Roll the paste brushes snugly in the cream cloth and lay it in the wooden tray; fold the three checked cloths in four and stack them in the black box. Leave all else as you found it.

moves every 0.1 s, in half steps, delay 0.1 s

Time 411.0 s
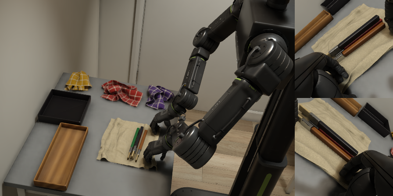C538 R544771536509599489402511518031t513518604i518561605m503562605r489561602l477563592e585691601 L539771501512599507598489482031t513483605i517439605m503439605r489438602l477436591e554680432

R519500496t501507499i500496500m500498500r500496500l500496500 L518500498t500498500i500502500m500502500r500502500
R519500496t500501500i500499500m500500501r500498500l500498500 L518500498t500495499i500503499r500506500l500506500
R519500496t500505499i500497500m500498500r500497500l500497500 L516500498t500498500i500502500m500502500r500501500l500502500
R518500498500500498500t499497500i500501500r500503500l500503500 L516500498t500496500i500502500r500505500l500505500
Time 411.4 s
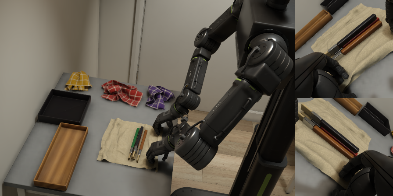C538 R546771536510599489402511518024t513523604i518559605m503560605r489557602l477558592e586692602 L541771500513599507598489482028t513481605i517440605m503440605r489440602l477438591e556681431

R520500498t500498501i500499500m500498500r500502500l500502500 L516500498500500498500t499500500i500501500m500502500r500499500l500499500
R520500498 L518500498
R518500498t500499500m500499500 L516500498t500501500
R514500497m500499500 L512500497
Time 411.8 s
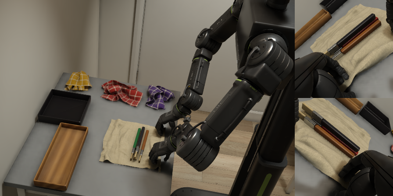C538 R549771535510599489402512518025t513521605i518558605m503559605r489558602l477560592e587692602 L543771500513599507598488482023t512478604i517442605m503442605r489443602l477441592e557681431

hold
Rm500499500
L502498500
Rm500499500
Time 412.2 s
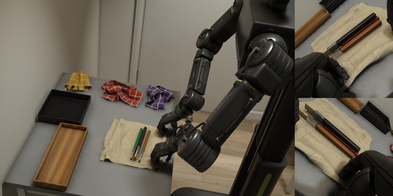C538 R551771535510599489402512518024t513521604i518557605m503558605r489558602l477560592e588693602 L545771500513599507598488482024t513479604i517443605m503442605r489442602l477440592e557682430

hold
L502500500500500502500
R500500496501500508500 L504500504501500508500
R501502490502500516500 L505502507502500516500
R501504486504500522500 L507502511504500522500e515516510
R502504484504500524500 L507502511504500524500
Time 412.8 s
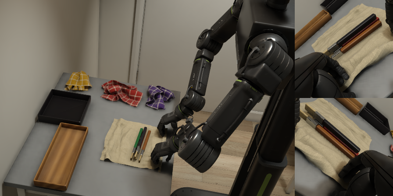C538 R550771535507599490402509518024t513521604i518557605m503557605r489558602l477560592e589693601 L545771500510599507598491482024t513479604i517443605m503442605r489442602l477440592e558682430

R501502488504500520500 L505502509504500519500
Rm500501500 L503500506503500512500
L502500502
R500500500500500502500
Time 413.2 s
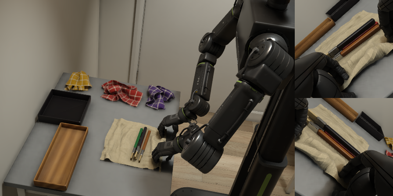C538 R550771533496600492402498518024t513521604i518557605m503557605r489558602l477560592e591695598 L545771501500600509598502482024t513479604i517443605m503442605r489442602l477440592e560685432

hold
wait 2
R502500500 L502500500
R502502500m500501500 L502502500
L502504500
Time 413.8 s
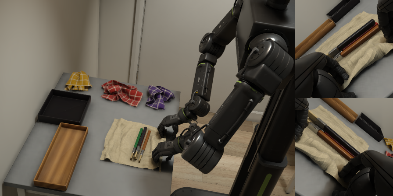C538 R550772533495600491402497518024t513521604i518557605m503557605r489558602l477560592e591695598 L545771501498600509598503482024t513479604i517443605m503442605r489442602l477440592e561685432

Rm500501501 L502504500
R502502500 L502504502
Rt500502500i500498500m500499501r500498500l500498500 L500504502t500498500i500502500m500502500r500502500l499502500
R500504500t500504499m500500501r500494500l500494500 Lt500496499i500501500m500501500r500505500l499505500
R498502500t501512497i500494498m500498499 L498504502t501489497i500504499m500503499r500505500l500505500
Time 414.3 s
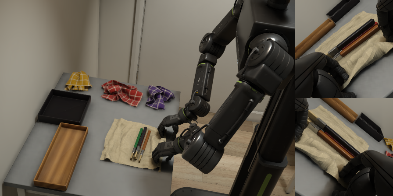C538 R550772532495600491402497518024t513521604i518557605m503557605r489558602l477560592e591695598 L545772502498600509598503482024t512479604i517443605m503443605r489442602l477440592e561685432

R496502500t500503500i500497500m500496500r500497500l500498500 L496502502t502480494i500508498m500505499r500504500l500504500
R496502500t500502500i500498500m500499500r500497500l500498500 L496500502t503474490i500513496m500507498
R496500500t501508498i500495499m500498500l500497500 L496500502i500511496m500506498r500502500l500502500
R498500500t500500501i500497500m500498501r500497500l500496500 Lt502487494i499510497m500505499r500503500l500503500
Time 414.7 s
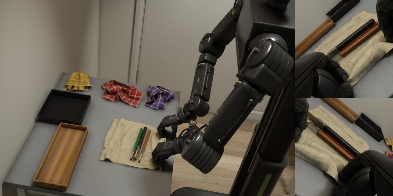C538 R549772533495600491402497518013t513528603i518553605m503554604r489553602l477555592e591695598 L545772502499600510598503481004t513465601i517449604m503447604r489447602l477446592e560685432

R498500502t499499502i500498501m500498502 L496500502t502488494m500505499r500503500l500503500
R496502502t499499502i500498501m500498501r500496500l500496500 L496502502t502487494i499512496r500503500l500503500
R496502502t500503501i500496501m500496501r500495500l500494500 L496502502t503486493i500513496m501505499r500503500l500503500
Rt500505500i500495500m500496501r500495500l500494500 L496504502t503485493m501505499l500503500
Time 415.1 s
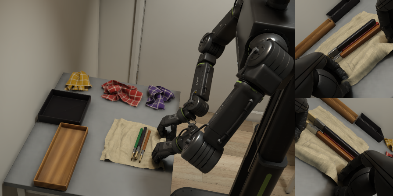C538 R548772533495600491402497518009t513529605i518550605m504550605r489549602l477550592e591695598 L544772502498600510598503482000t513460600i517449604m503452603r489452602l477449592e560685433

R498502502t500506500i500494500m500496501r500495500l501494500 Li500514495
R498502500t500506500i500493499m500496501r500495500l501494500 L498504502t502484491i499514494m500505498r500501500l500502500
Rt500506499i500493498m500496500r500494500 L498502502t502483491i499515494m500505498r500502500l500502500
R500504500t500508499i500494498m500496500
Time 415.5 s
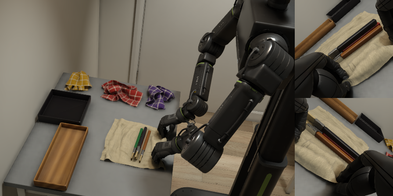C538 R548772533495600491402497518000t513533605i518544606m504545605r489542602l477543592e590695598 L543772502498600510598503482000t514460600i517450605m504453603r489454602l477452592e560685433

Rt500507499m500496500
Rt500503499m500496501 Li500516494
R502504500t501510497i499496499m500499500 Lm500505498
Rt502523492i498490496m500497498
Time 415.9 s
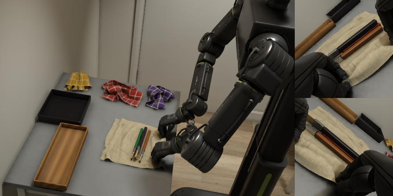C538 R547772533495599491402497518000t512534606i519543606m503542605r489538602l477540592e590695598 L543772502498600510598503481000t514460601i517449605m503453604r489456602l477454592e560685433

Rt504533485i498485493m500495496 Ll500501500
Rt505536482i498483492m501493496 Lt502483491m501504499r500501500
Rt506532483
hold
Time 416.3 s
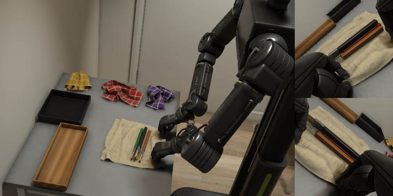C538 R547772533496600491402497518000t511541604i517543606m503540604r489538602l477540592e590695598 L542772502498600510598504482000t515460601i519450605m503455603r489456602l477455592e560685433

Rt506529484 Lt502482490m500504498
Li498517493
R502500502502500498500 L502500500498500498500
R500494502500502496500 L500496498498500496500
R498490504500502496500 L498490498497500494500l500501500
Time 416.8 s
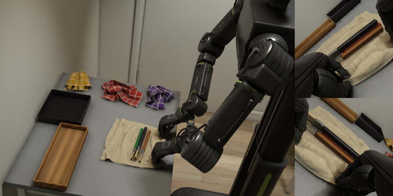C538 R547772533496600491402497518000t511542604i518544606m505540604r489538602l477540592e590695598 L543772502498600510598503482000t515459601i521450605m503456603r489457602l477455592e560685433

R498488504501502494500 L496486498497498494500
R499486506501500494500 L496484498499498494500
R499486506501500494500 L496484498499500494500
R497486506501500494500 L496484496499500494500m501504498
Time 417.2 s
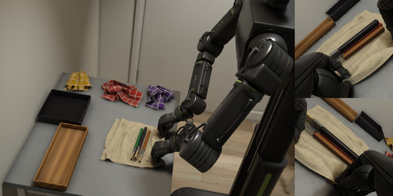C538 R547770533499600492402500519000t511542604i518543606m505540604r489538602l477540592e589694599 L542771502502600508598500482000t516459601i521450605m503456603r489457602l477456592e559684432

R498486504 L496484496499500494500
R498490504498500496500 L496488498
L498492498
hold
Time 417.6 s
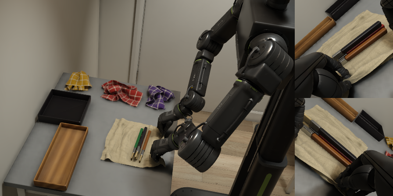C538 R546768534501600492402503518000t511542604i518543606m505540604r489538602l477540592e588693600 L541768501505600508598497482000t516459601i522450605m504456603r489457602l477456592e557682431

R502498502
hold
hold
R496492502500502496500 L494492501499500494500
R490486503497502490500 L488484503499500490500
